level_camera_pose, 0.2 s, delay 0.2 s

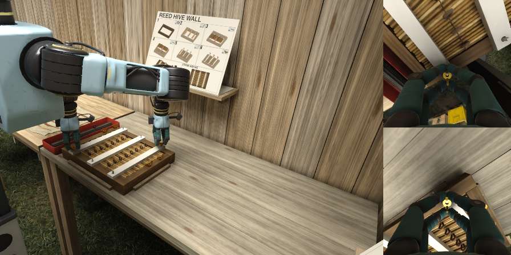R -97 553 973, 0 100 0, 34 0 -94, 0, tips 19 -8 131, 19 7 131, -19 7 130, -19 -7 130. L -443 553 898, 0 100 0, 35 0 -94, 0, tips 19 6 131, 19 -8 131, -19 -6 131, -19 9 131. Base. Camera 633, 3 44 90, 100 -7 0
R476638493500600500534500406000t500500500i500500500m500500500r500500500 L389638474500600500535500406000t500500500i500500500m500500500r500500500 B500500500

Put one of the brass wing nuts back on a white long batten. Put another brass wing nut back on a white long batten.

R476639493500600500456500410000t500512495i500481490m500482491r500517491 L390638474500600500457500410000t500488494i500519490m500518490r500481491
